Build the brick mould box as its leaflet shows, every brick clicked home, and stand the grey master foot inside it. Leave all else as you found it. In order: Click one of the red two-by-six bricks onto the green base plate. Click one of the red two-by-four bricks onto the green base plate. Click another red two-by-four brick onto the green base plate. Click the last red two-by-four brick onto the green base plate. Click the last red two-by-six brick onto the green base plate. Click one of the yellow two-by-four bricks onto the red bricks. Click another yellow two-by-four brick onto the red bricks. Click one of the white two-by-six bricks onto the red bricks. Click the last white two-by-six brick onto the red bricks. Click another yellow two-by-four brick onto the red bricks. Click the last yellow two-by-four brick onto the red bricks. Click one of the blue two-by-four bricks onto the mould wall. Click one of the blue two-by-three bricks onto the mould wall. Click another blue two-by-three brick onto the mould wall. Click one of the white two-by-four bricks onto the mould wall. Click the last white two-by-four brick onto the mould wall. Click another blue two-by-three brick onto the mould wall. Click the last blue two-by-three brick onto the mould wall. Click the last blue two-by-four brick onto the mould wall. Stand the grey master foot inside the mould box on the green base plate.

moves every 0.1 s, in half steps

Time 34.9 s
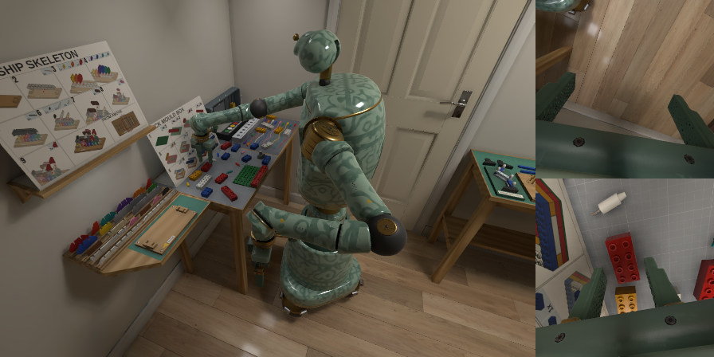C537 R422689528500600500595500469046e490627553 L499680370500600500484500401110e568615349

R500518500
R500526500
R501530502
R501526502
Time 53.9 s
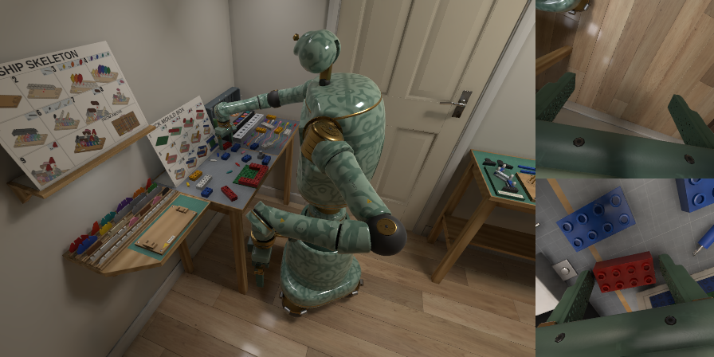C537 R440697581500600500448500415078e510629592 L499680370500600500484500401110e568615349

R500498500500500500460
R500498500500500500460
R500500500500500500490
R500500500498500501490
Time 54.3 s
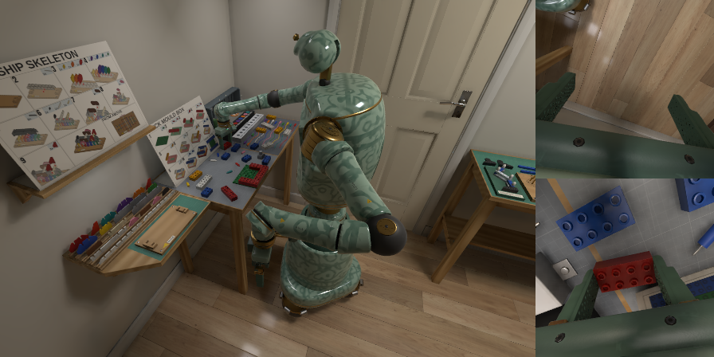C537 R440697581500600500448500415063e510629591 L499680370500600500484500401110e568615349

R501500502500500500490
hold
hold
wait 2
R503476494
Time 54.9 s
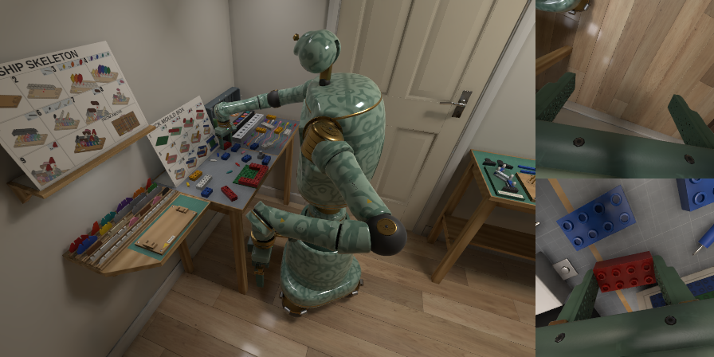C537 R440697581500600500448500415063e510629591 L499680370500600500484500401110e568615349

R507452484
R515438454498498501500
R524438423500494500500
R533458399499492498500
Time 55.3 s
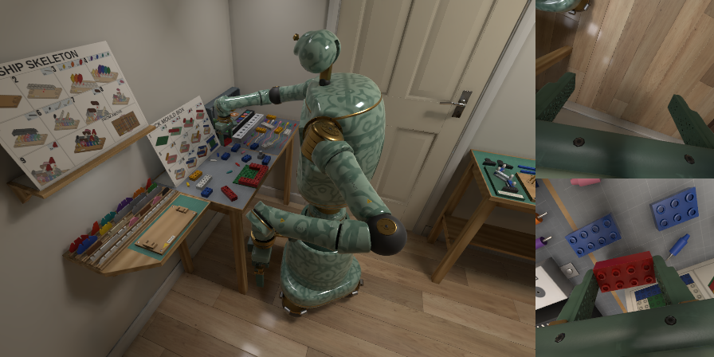C537 R442687574499600500449500414063e512625595 L499680370500600500484500401110e568615349

R538480387499492498500
R540492383499490498500
R539498382499488498500
R539502382499488498500
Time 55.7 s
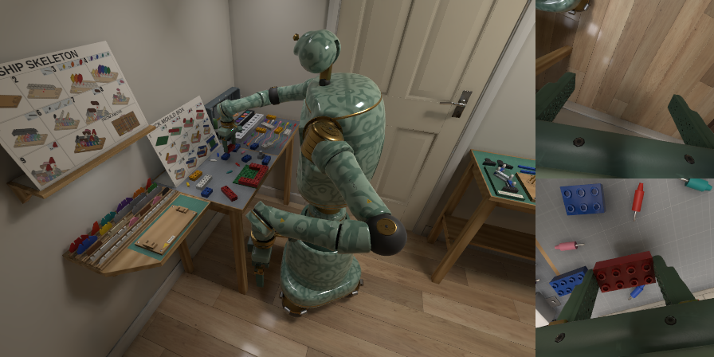C537 R451682547500600500456500410063e508625592 L499680370500600500484500401110e568615349

R538500380499488498500
R537500383500490500500e466514450
R537502383498490501500e466516443
R536506393497492499500e467514440
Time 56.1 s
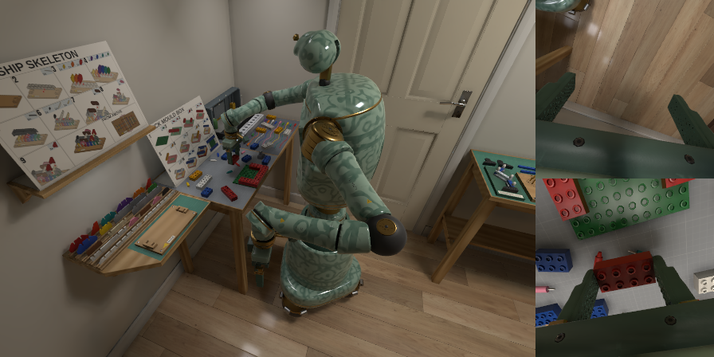C537 R459683521500600500463500407063e501628581 L499680370500600500484500401110e568615349

R531510403499492498500e472514440
R522518431
R513520460
R507512484498500501500
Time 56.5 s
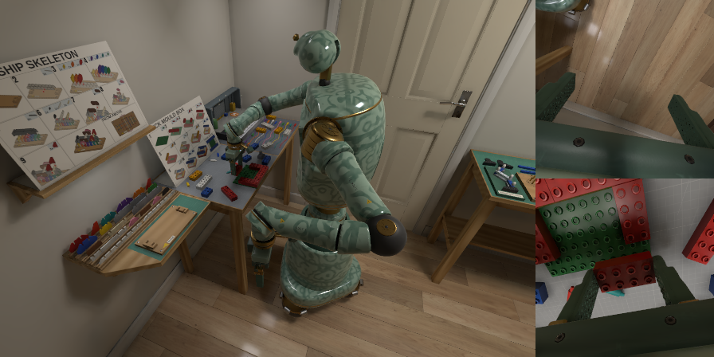C537 R464686505500600500467501406063e497631570 L499680370500600500484500401110e568615349

hold
hold
R500500500
R500502500
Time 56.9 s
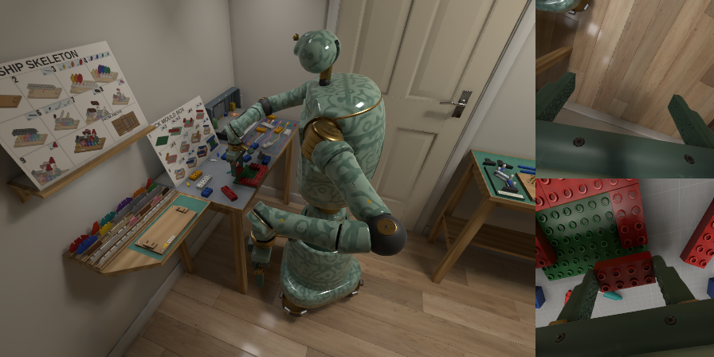C537 R465687504500600500467500406063e497631570 L499680370500600500484500401110e568615349

R502508499
R502516496502498499500
R502524496
R502530499500500500500
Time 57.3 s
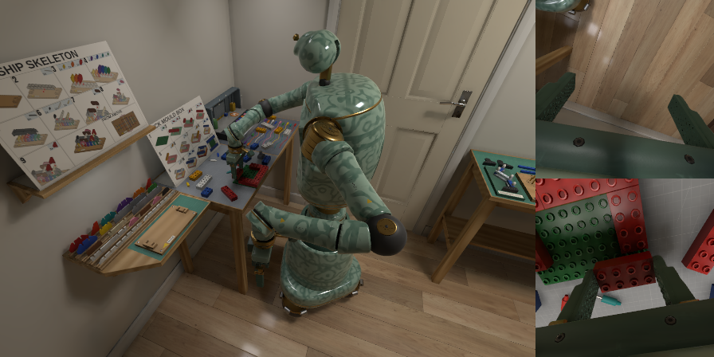C537 R465689504501600501468501405063e497633569 L499680370500600500484500401110e568615349

R503526501
R504516500
R502508499
R502506499
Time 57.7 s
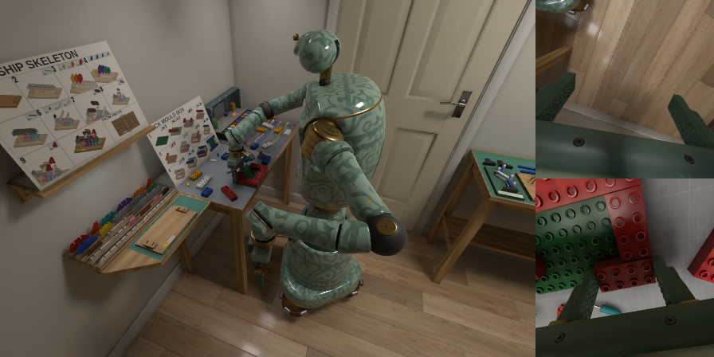C537 R465694504500600500467501405063e498636568 L499680370500600500484500401110e568615349

R502510499
R500516500
R500522500
R500522500
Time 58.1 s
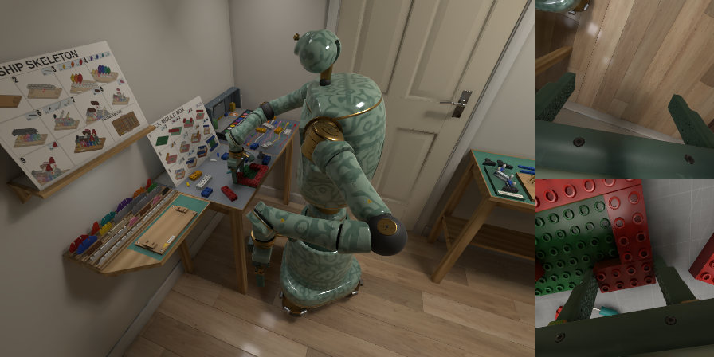C537 R465696504500600501467501405064e499636568 L499680370500600500484500401110e568615349

R502518499498500501490
R503512501500500500490
R503504501500500500490
R503494501
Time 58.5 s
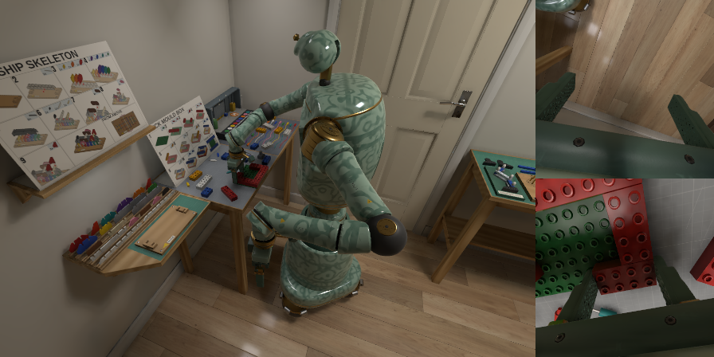C537 R465696504500600501468501405063e499637568 L499681370500600500484500401110e568615349

R502492499
R500494500
hold
hold
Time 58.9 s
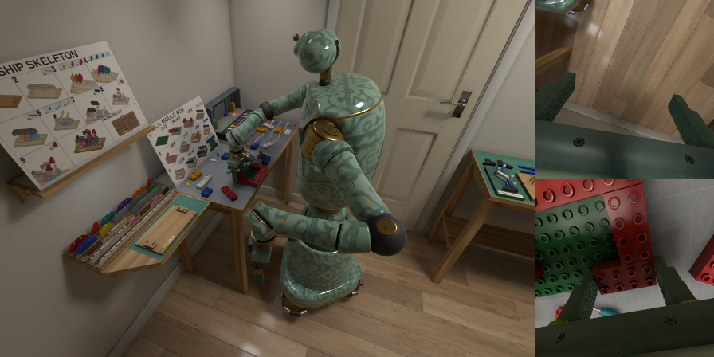C537 R466695504500600501468501405063e499636568 L499680370500600500484500401110e568615349

R500498500499500498500
hold
hold
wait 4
R503496501
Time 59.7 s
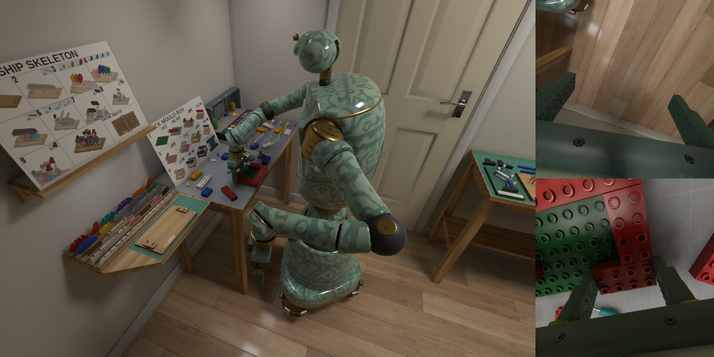C537 R465695504501600500468500405063e499636568 L499680370500600500484500401110e568615349

hold
R500498500
hold
hold
hold
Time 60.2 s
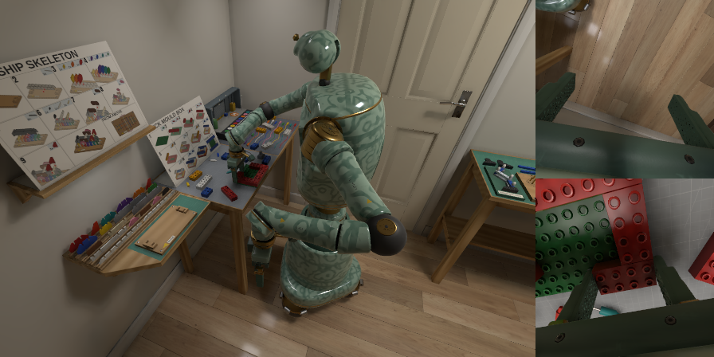C537 R466695504501600500468500405063e499636568 L499680370500600500484500401110e568615349

R502500499500500500510
hold
R501498502
hold
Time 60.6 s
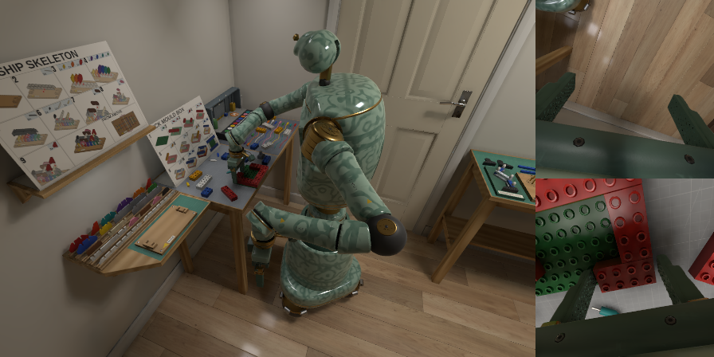C537 R466695504501600500468500405073e499636568 L499680370500600500484500401110e568615349

R500492500
R502474499
R499454491498506501473
R493438472499522503500
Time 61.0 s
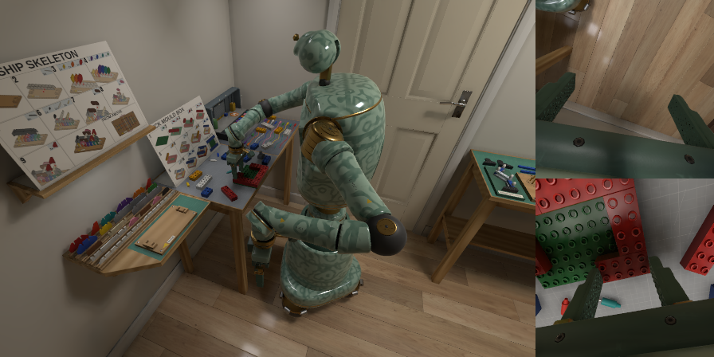C537 R465688502500600500463500407046e497633569 L499680370500600500484500401110e568615349

R484438445500538500500
R476464417502550499500e462472420
R471492401500554500500
R473514404500550500500
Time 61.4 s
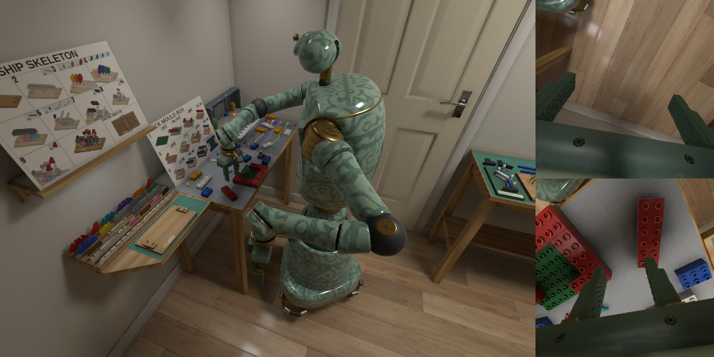C537 R460682484500600500432501427046e489626553 L499680370500600500484500401110e568615349

R480528426498538501500
R490534459498522501500
R496532486498510501500
R499518498
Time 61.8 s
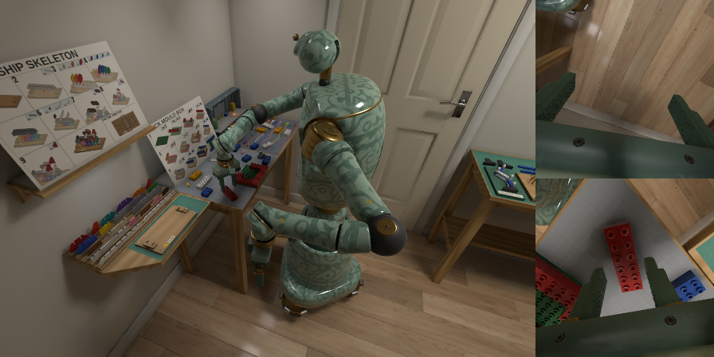C537 R458689476501600500422501438046e489628541 L499680370500600500484500401110e568615349

hold
hold
R501508502
R501518502
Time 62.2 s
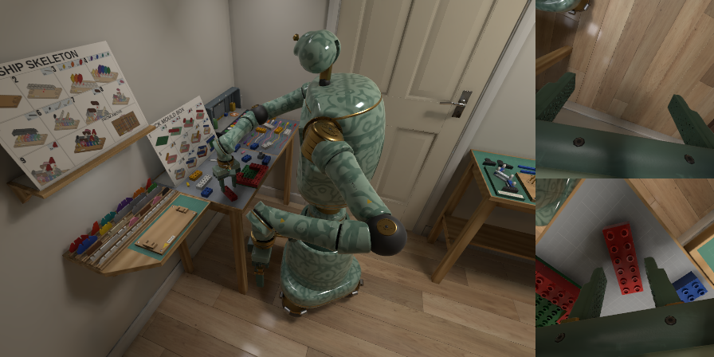C537 R458690476500600500422500438046e489629541 L499680370500600500484500401110e568615349

R503526501
R502532499
R500526500
R500516500
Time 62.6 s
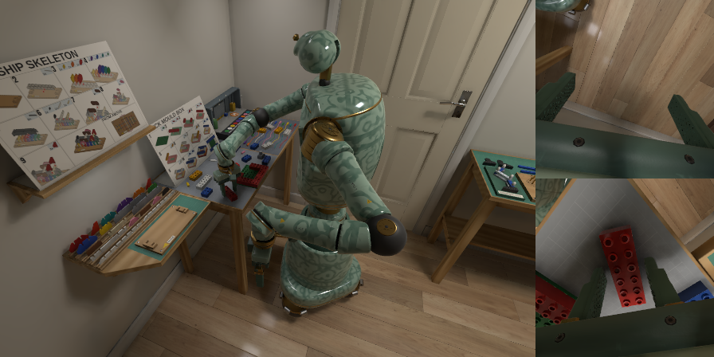C537 R458696476500600500422500438046e491633540 L499680370500600500484500401110e568615349

R502506499
hold
hold
R501500502500500500460
R500500500500500500460
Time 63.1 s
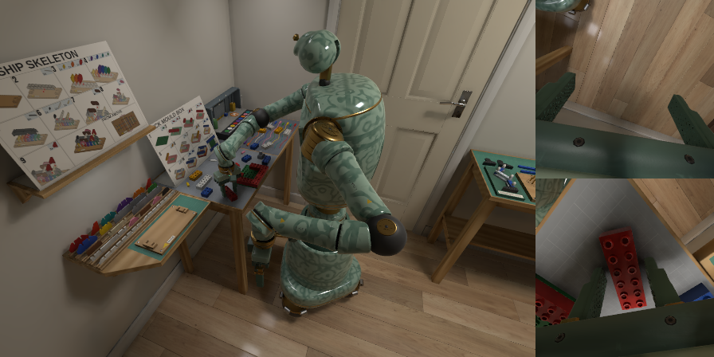C537 R458696476500600500422500438046e491633540 L499680370500600500484500401110e568615349

R500498500500500500460
R500498500500500500490
R500498500500500500490
R500500500500500500490
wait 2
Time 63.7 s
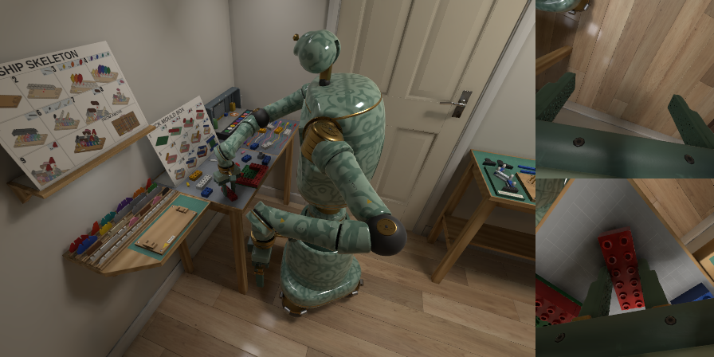C537 R458697476500600500422500438031e491633540 L499680370500600500484500401110e568615349

hold
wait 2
R504472507
R506446518501496502500
R510444533500472500500
